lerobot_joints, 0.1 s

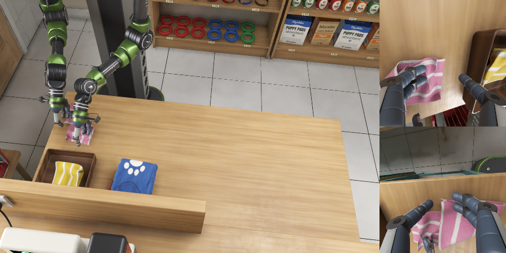R joints -21 -8 100 -17 -47 -156, 489 -95 22, 13 2 -99, -99 -6 -13, 36, tips 0 -27 146, 12 26 147, -12 27 147. L joints -27 3 88 -33 -40 -138, 572 28 36, 30 -4 -95, 95 -2 31, 62, tips 0 40 146, 12 -40 148, -12 -39 147. Torso joints 673. Base. Camera 1303 589 1356, -55 -6 -83, -17 99 4
{"right_j1.pos": -21.0, "right_j2.pos": -7.9, "right_j3.pos": 100.2, "right_j4.pos": -17.1, "right_j5.pos": -47.0, "right_j6.pos": -156.1, "right_grip.pos": 29, "right_thumb_x.pos": 0.0, "right_thumb_y.pos": -27.0, "right_thumb_z.pos": 145.5, "right_index_x.pos": 11.5, "right_index_y.pos": 25.7, "right_index_z.pos": 146.6, "right_middle_x.pos": -11.5, "right_middle_y.pos": 26.5, "right_middle_z.pos": 146.5, "left_j1.pos": -27.1, "left_j2.pos": 2.8, "left_j3.pos": 87.8, "left_j4.pos": -32.6, "left_j5.pos": -39.8, "left_j6.pos": -138.4, "left_grip.pos": 49, "left_thumb_x.pos": 0.0, "left_thumb_y.pos": 39.8, "left_thumb_z.pos": 145.6, "left_index_x.pos": 11.5, "left_index_y.pos": -40.1, "left_index_z.pos": 147.7, "left_middle_x.pos": -11.5, "left_middle_y.pos": -39.0, "left_middle_z.pos": 146.7, "t1.pos": 672.5, "forward.pos": 0.0, "left.pos": 0.0, "turn_left.pos": 0.0}

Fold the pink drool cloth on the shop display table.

{"right_j1.pos": -21.1, "right_j2.pos": -8.0, "right_j3.pos": 99.9, "right_j4.pos": -17.5, "right_j5.pos": -46.6, "right_j6.pos": -155.9, "right_grip.pos": 31, "right_thumb_x.pos": 0.0, "right_thumb_y.pos": -27.3, "right_thumb_z.pos": 145.6, "right_index_x.pos": 11.5, "right_index_y.pos": 25.5, "right_index_z.pos": 146.5, "right_middle_x.pos": -11.5, "right_middle_y.pos": 31.5, "right_middle_z.pos": 147.7, "left_j1.pos": -27.0, "left_j2.pos": 3.0, "left_j3.pos": 89.6, "left_j4.pos": -30.0, "left_j5.pos": -42.5, "left_j6.pos": -141.0, "left_grip.pos": 44, "left_thumb_x.pos": 0.0, "left_thumb_y.pos": 36.3, "left_thumb_z.pos": 145.6, "left_index_x.pos": 11.5, "left_index_y.pos": -38.9, "left_index_z.pos": 146.8, "left_middle_x.pos": -11.5, "left_middle_y.pos": -36.5, "left_middle_z.pos": 146.7, "t1.pos": 672.5, "forward.pos": 0.1, "left.pos": -0.2, "turn_left.pos": 0.0}
